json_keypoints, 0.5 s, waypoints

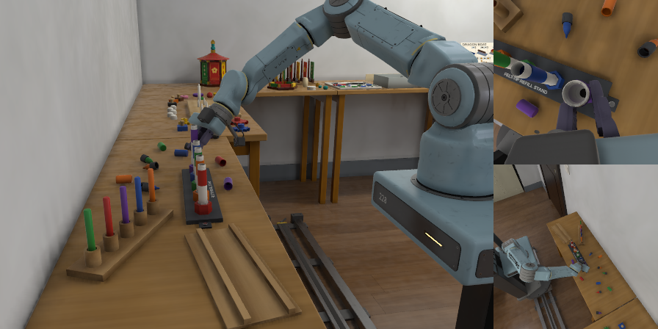R 547 -329 79, 60 38 -70, 53 -85 -1, 17. Base. Camera 589 703 361, -15 -94 -30, -99 16 0
{"arm": {"points": [475.1, -374.3, 163.1, 537.5, -313.0, 78.9, 556.8, -344.1, 78.6]}, "base": [0.0, 0.0, 0.000]}

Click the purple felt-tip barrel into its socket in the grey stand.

{"arm": {"points": [474.5, -374.1, 149.9, 541.3, -319.7, 65.8, 551.9, -336.7, 65.6]}, "base": [0.0, -0.3, 0.000]}
